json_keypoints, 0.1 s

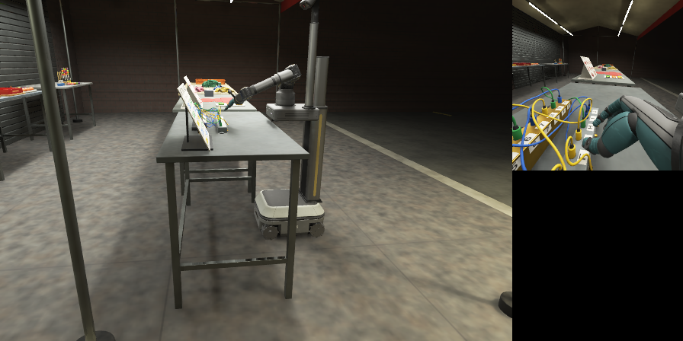R 480 154 934, 66 -27 -70, -23 -96 16, 13, tips 13 21 104, 13 57 105, 6 36 63. Base. Camera 610 2263 1203, -15 -94 -31, -99 15 2
{"arm": {"points": [400.4, 186.2, 1017.6, 483.4, 169.4, 930.9, 475.9, 137.9, 936.1], "thumb": [12.9, 21.5, 104.3], "index": [12.9, 57.3, 105.1], "middle": [5.6, 36.4, 62.5]}, "base": [0.0, 0.0, 0.000]}

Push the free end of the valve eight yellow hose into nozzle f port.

{"arm": {"points": [375.8, 165.4, 1071.3, 458.7, 148.4, 984.6, 451.1, 116.9, 989.8], "thumb": [13.3, 21.4, 104.2], "index": [12.9, 57.8, 105.1], "middle": [5.6, 36.4, 62.6]}, "base": [0.0, -0.2, 0.000]}
